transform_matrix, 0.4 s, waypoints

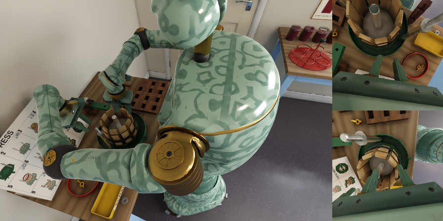R 373 -21 1016, 9 -2 -100, -98 -15 -9, 50. L 511 86 994, -30 -7 -95, -22 98 0, 30. Base. Camera 15 359 1628, 22 -56 -80, -96 -29 -6
right matrix: 0.148 -0.985 0.092 0.373 -0.988 -0.151 -0.020 -0.021 0.034 -0.088 -0.996 1.016; gripper: 0.050
left matrix: -0.929 -0.220 -0.298 0.511 -0.208 0.975 -0.072 0.086 0.306 -0.005 -0.952 0.994; gripper: 0.030
base: 0.000 0.000 0.000

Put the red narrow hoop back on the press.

right matrix: -0.431 -0.902 0.006 0.412 -0.895 0.426 -0.132 -0.027 0.116 -0.062 -0.991 1.027
left matrix: -0.908 0.360 -0.214 0.496 0.352 0.933 0.076 0.154 0.227 -0.007 -0.974 0.963
